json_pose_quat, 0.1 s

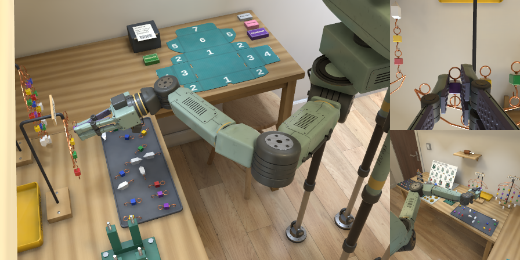R 892 -114 236, 98 1 -21, -1 100 0, 13. Base. Camera 813 715 983, -19 -68 -71, -95 30 -4
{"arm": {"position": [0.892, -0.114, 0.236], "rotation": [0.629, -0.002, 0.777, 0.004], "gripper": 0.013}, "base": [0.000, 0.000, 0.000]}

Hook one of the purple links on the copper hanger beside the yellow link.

{"arm": {"position": [0.898, -0.114, 0.239], "rotation": [0.631, -0.005, 0.776, 0.001], "gripper": 0.009}}
